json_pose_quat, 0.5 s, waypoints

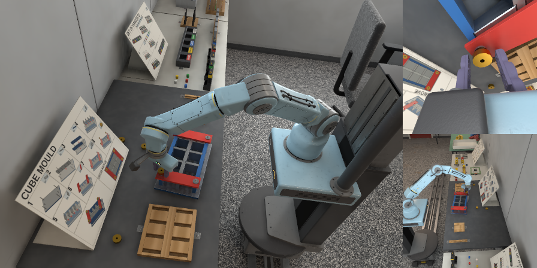R 643 236 93, 0 0 -100, -87 49 0, 38. Base. Camera 511 857 928, -1 -70 -71, -99 -8 10
{"arm": {"position": [0.643, 0.236, 0.093], "rotation": [0.001, 0.506, -0.863, 0.001], "gripper": 0.038}, "base": [0.000, 0.000, 0.000]}

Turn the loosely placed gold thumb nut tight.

{"arm": {"position": [0.643, 0.255, 0.093], "rotation": [0.003, 0.891, -0.454, -0.002]}}
